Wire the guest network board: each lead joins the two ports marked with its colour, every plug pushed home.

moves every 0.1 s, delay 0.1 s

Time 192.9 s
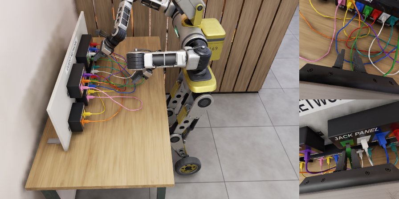C546 R417715541429571497495500600014e471648607 L472743525430571488482499598026e483669475

R493499500
R491500500
R489500501500500501500
R487500501500500502500
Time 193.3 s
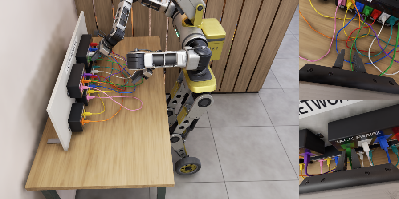C546 R415715540430571497495500600014e471649606 L472743525430571488482499598026e483669475

R485499502500500503500
R482499502
R482499502500501503500
R483499502
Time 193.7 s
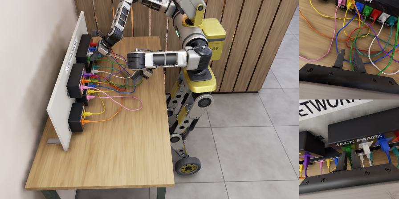C546 R413715540430571497495500600014e471649606 L472743525430570488482499598026e483669475

hold
R489500502499501503500
R494500501499501502500
R497500501
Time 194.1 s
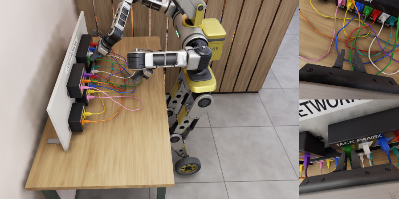C546 R413715540430571497495500600014e471649606 L472743525430571488482499598026e483669475

R498500500500500501500
hold
hold
R500500500500500500500
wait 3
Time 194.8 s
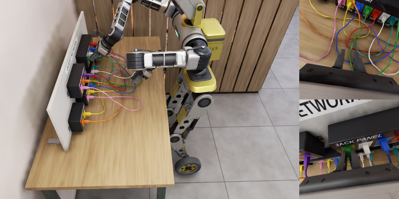C546 R413715540430571497495500600014e471649606 L472743525430571488482499598026e483669475

R500500500500500500512 L500495499500500499534
L501490498500500498500
L501486496500500498500
R500499500 L501483495500500497500
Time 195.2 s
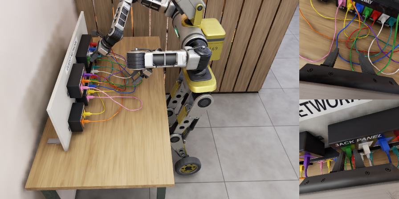C546 R414715540430571497495500600026e471649606 L472740524432572488482500598060e484666473

R503497501 L501479495500500497500
R507494501 L501477495501500497500
R514488500 L502475494501500497500
R521484501 L502474493500500497500
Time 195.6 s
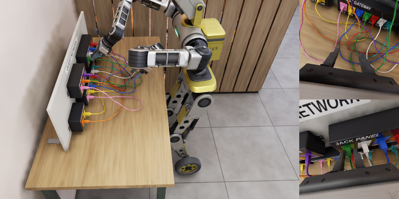C546 R418712541430571496495500600026e472647608 L473728522436576489483499598060e487658466

R531487504500501499500 L501474494500500497500
R538491507500500496500 L501475495500500496500
R544496510501500494500 L500476495501500496500
R547500511501500493500 L500477496501500497500
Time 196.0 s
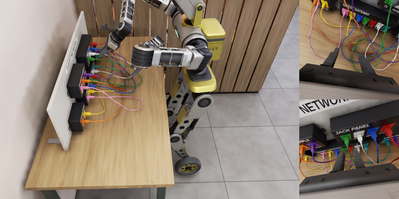C546 R435708544434575497495500600026e475642613 L473717519440579490483499599060e492651459

R546502511500500493500 L500480497500500497500
R544503510500500493534e507491508 L500482498500500497500
R538503508501500494500 L500486500
R530503505501501495500 L500491501500499499500
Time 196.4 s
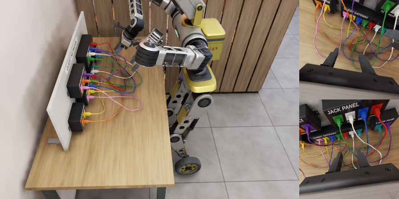C546 R451709548440580497495500600060e478638616 L473711519442581490483500599060e496646455

R516502502500501496500 L499496502
R505501500 L499499501500500499500
hold
hold
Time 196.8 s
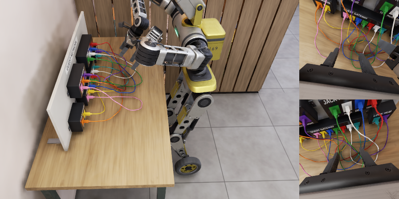C546 R455710549443582498496500600060e478638616 L473710519444582490482500598060e496646456

L500500500
hold
hold
hold
